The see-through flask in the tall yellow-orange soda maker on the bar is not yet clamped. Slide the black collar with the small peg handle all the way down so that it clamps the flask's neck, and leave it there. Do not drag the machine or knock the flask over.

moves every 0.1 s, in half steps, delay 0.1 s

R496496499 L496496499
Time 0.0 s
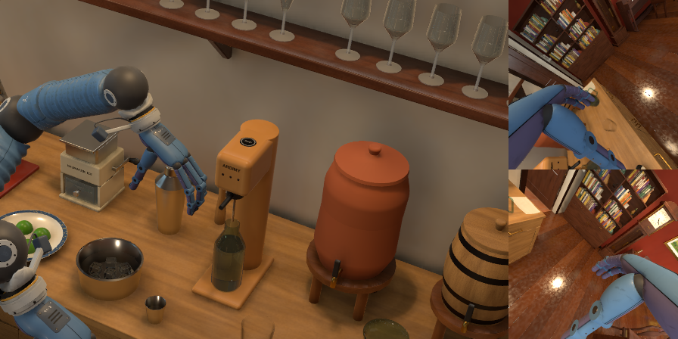C534 R454743465500600500590500457116t515473639i523611642m506611642r489611637e352739393 L478756599500600500410500543116t515527639i523389642m506389642r489389637e386770683

L498496498500494498500
L501498496503486494500
L503502494504478490500
L505504495506470489500
L507508495506466487500
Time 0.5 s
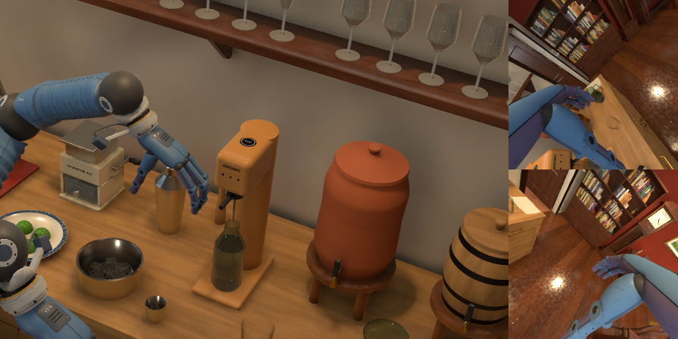C534 R454743465500600500590500457116t515473639i523611642m506611642r489611637e352739393 L479757598504600502405503531116t515527639i523389642m506389642r489388637e384768683

L509510495507466485500
L508514499505466483500
L508518503505466483500
L507522505507466483500
L509526508507468481500
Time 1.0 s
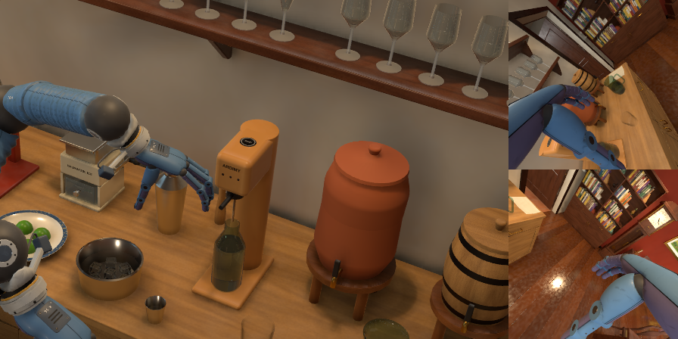C534 R454743465500600500590500457116t515473639i523611642m506611642r489611637e352739393 L483762599516598510401517500116t515527639i523389642m506389642r489388637e379763682

L511530510507468481500
L510534514507468479500
L509542520506470477500
L510548526506472475500
L515556533508474475500
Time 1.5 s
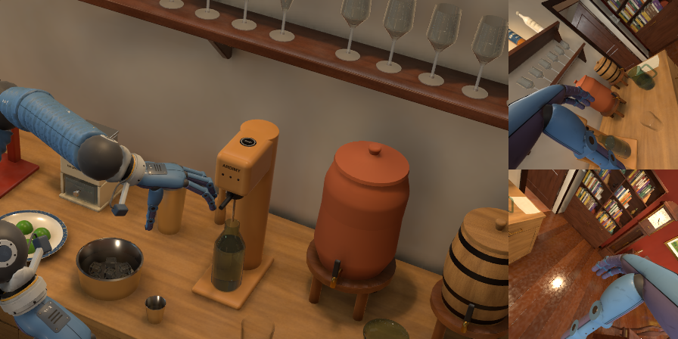C534 R454743464500600500590500457116t515473639i523611642m506611642r489611637e352739393 L487772604530592523411536473116t515527639i523389642m506389642r489388637e376760681

L516562539508474473500
L516564549507476471500
L515566557507478471500
L512562561506480473500
L511548557506484475500
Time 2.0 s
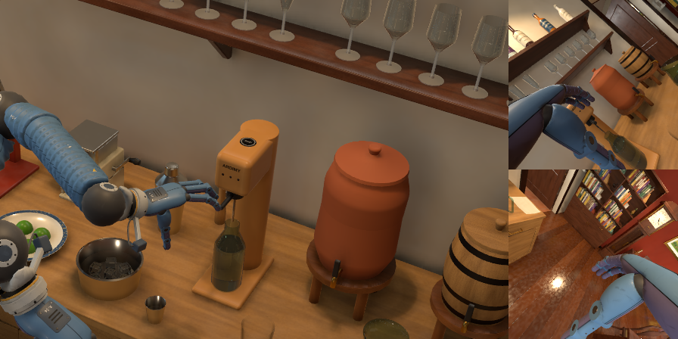C534 R454743465500600500590500457116t515473639i523611642m506611642r489611637e352739393 L493789618546581537431559458116t515527639i523389642m506389642r489388637e377770687

L506532548505488481500
L502522537504490487500e490512509
L500510524501494492500
L498502510
hold
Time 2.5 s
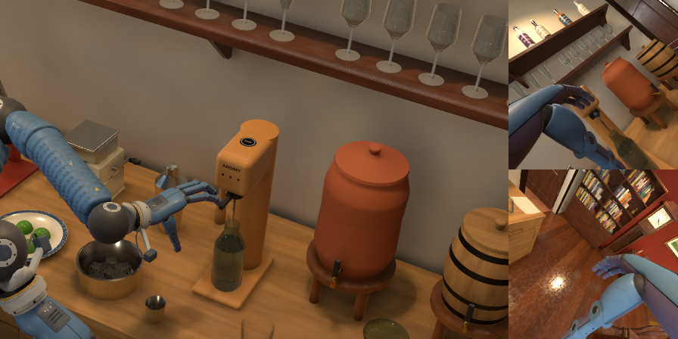C534 R454743465500600500590500457116t515473639i523611642m506611642r489611637e352739393 L496796629554572543444569454116t515527639i523389642m506389642r489388637e374777691

hold
hold
hold
L496494497
L494492497
L494492499
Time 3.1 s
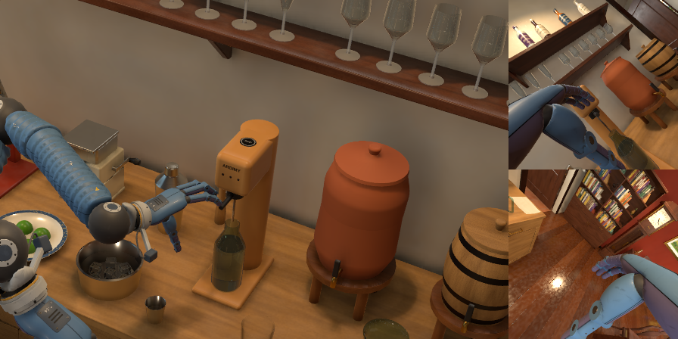C534 R454743465500600500590500457116t515473639i523611642m506611642r489611637e352739393 L496797629554573543444569454116t515527639i523389642m506389642r489388637e374777691

L494492499
hold
hold
L498496502
L505500519
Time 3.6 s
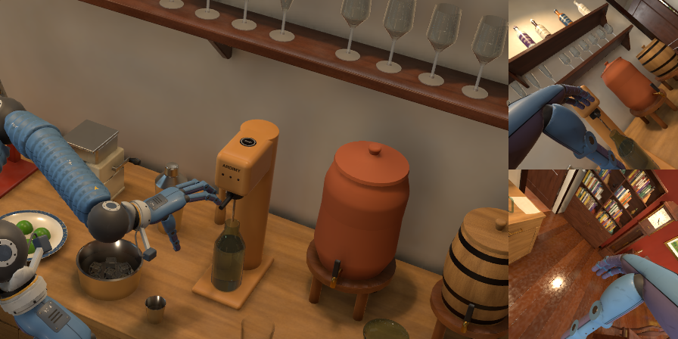C534 R454743465500600500590500457116t515473639i523611642m506611642r489611637e352739393 L495796629553573543444569454116t515527639i523389642m506389642r489388637e374777691

L512506536
L515514547e481504507
L515522545e481502505
L511528534
L507534521
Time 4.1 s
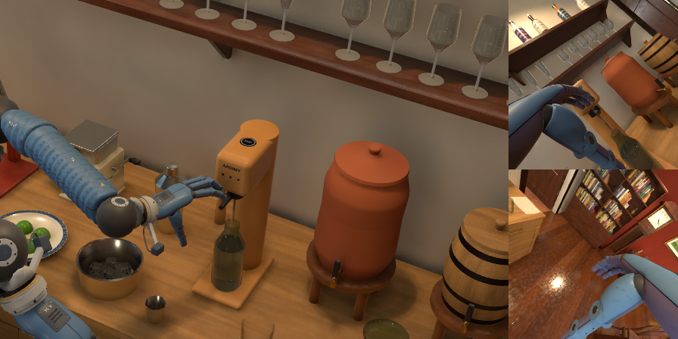C534 R454743465500600500590500457116t515473639i523611642m506611642r489611637e352739393 L499800638553573543444569454116t515527639i523389642m506389642r489388637e369777692

L502534511
L498538502
L496546497
L498554498e514508500
L498558500m500504501
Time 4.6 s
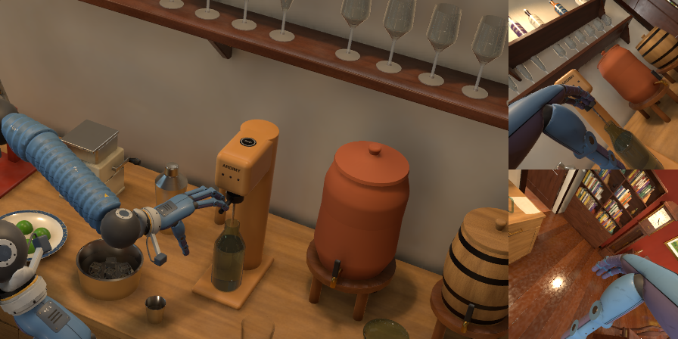C534 R454743465500600500590500457116t515473639i523611642m506611642r489611637e352739393 L500811641554572543444569454116t515527639i523388642m506386641r489388637e369780693

L498556500
L496550499i500501500m500505501
L496542499m500505501
L498532498i500501500m500506501
L498522498
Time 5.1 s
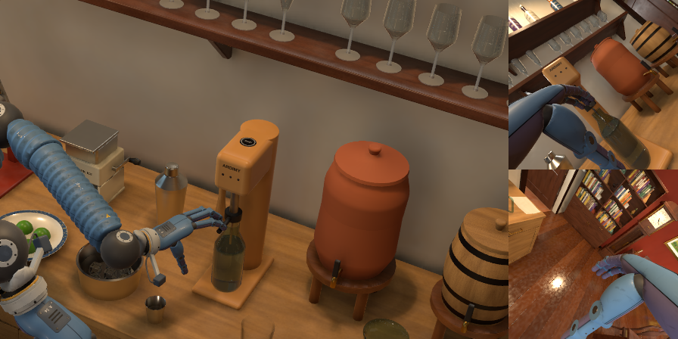C534 R454743465500600500590500457116t515473639i523611642m506611642r489611637e352739393 L500825641554572543444569455116t515527639i523389642m506387642r489388637e371782694

L496508499m500499500
L496502499
hold
Lm500504501
L498496500
L497478495m500505501
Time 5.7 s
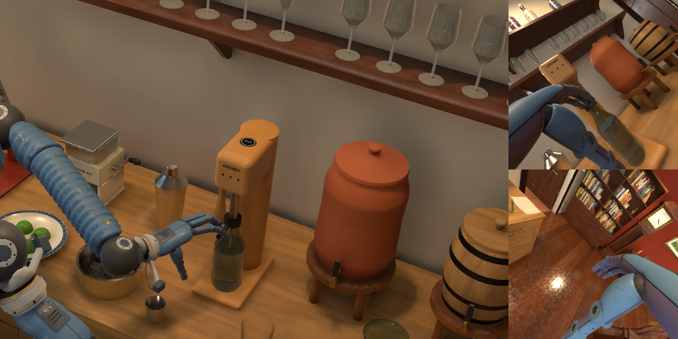C534 R454743465500600500590500457116t515473639i523611642m506611642r489611637e352739393 L500828641554572544444569455116t515527639i523389642m506387642r489388637e372783694

L494456489e503494496
L486430475m500501500e505494495
L478414462m500498500e511498494
L474412451e519504495
L473416445e529506495
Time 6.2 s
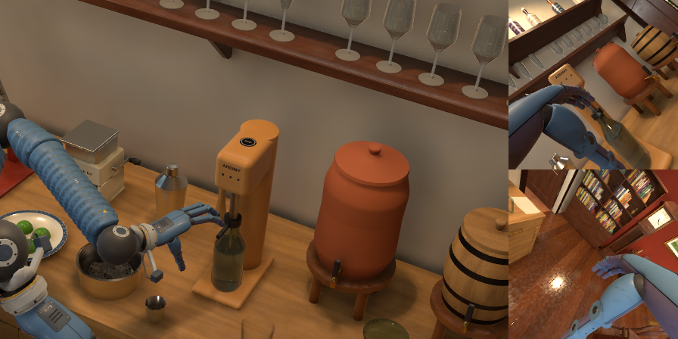C534 R454743465500600500590500457116t515473639i523611642m506611642r489611637e352739393 L498816636553573543444569454116t515527639i523389642m506391642r489388637e372782693

L471422441e538504490
L469428440e539498486
L472440447
L478452458
L486470475
